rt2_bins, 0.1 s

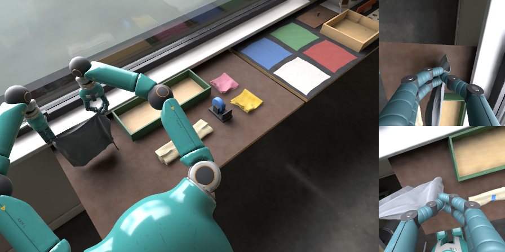R 612 -101 290, 0 1 -100, -23 -97 -1, 0, tips 0 -4 143, 12 2 144, -12 6 146. L 612 114 285, 0 0 -100, 100 0 0, 0, tips 0 6 143, 12 -6 145, -12 -7 146. Base. Camera -193 33 1119, 48 -36 -80, -62 -78 -2

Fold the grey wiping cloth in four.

0 127 127 128 128 128 115 255 128 128 128 128 128 128 128 128 128 127 127 128 128 128 128 255 128 128 128 128 128 128 128 128 128 128 128 128
